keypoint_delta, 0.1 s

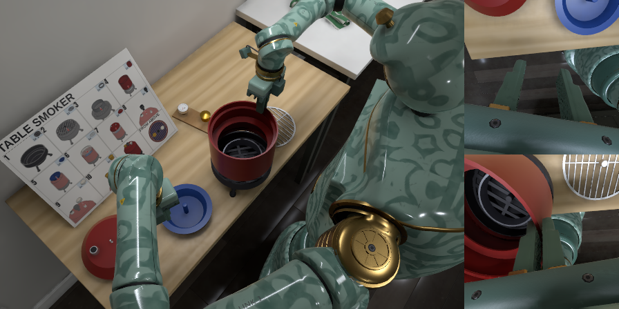R 87 769 613, -6 99 -9, 57 11 82, 5. L -162 757 281, 0 100 -1, 86 0 51, 36. Base. Camera 1812, 1 86 51, 100 -1 0

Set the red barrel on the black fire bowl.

R501507501499499499493499491 L500500500
